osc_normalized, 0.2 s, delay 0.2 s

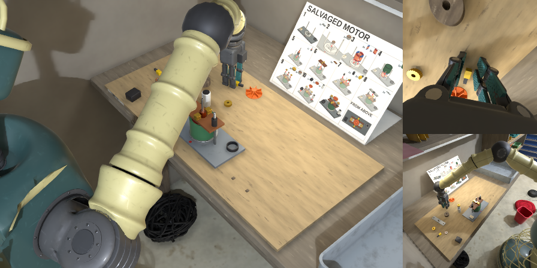R 930 -12 30, 0 0 -100, 100 -3 0, 27. Base. Camera -227 -681 1068, 58 41 -70, 55 -83 -3

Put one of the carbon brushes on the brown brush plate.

[0.000, 0.000, 0.000, 0.000, 0.000, 0.000, 0.99, 0.000, 0.000, 0.000]
